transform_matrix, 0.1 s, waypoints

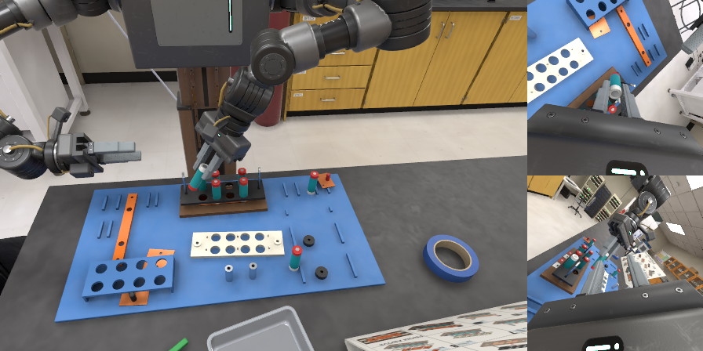R 442 -153 213, 1 100 0, 50 0 87, 41. L 452 -13 159, 4 -49 -87, -77 -57 28, 20. Base. Camera 1005 12 662, -71 14 -69, 15 99 5
right matrix: -0.865 0.502 0.008 0.442 0.006 -0.005 1.000 -0.153 0.502 0.865 0.001 0.213; gripper: 0.041
left matrix: 0.639 -0.768 0.042 0.452 -0.658 -0.574 -0.487 -0.013 0.398 0.283 -0.873 0.159; gripper: 0.020
base: 0.000 0.000 0.000

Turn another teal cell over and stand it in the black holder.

right matrix: -0.867 0.498 0.013 0.442 0.014 -0.002 1.000 -0.153 0.498 0.867 -0.005 0.213
left matrix: 0.664 -0.747 0.031 0.441 -0.702 -0.638 -0.316 -0.018 0.256 0.188 -0.948 0.152; gripper: 0.001
